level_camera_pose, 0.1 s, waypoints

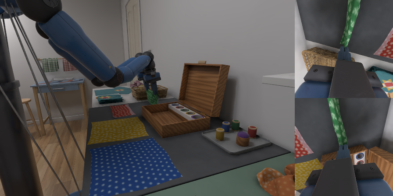R 43 218 1032, 19 98 6, 93 -20 30, 2. L -9 219 1193, 19 98 6, -93 20 -30, 2. Base. Camera 332, -1 24 97, 100 4 0
R511555508519598506593480530002 L498555548519598506407520470002 B500500500

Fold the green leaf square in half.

R505559506521598506593478530002 L492560547521598507407522471000
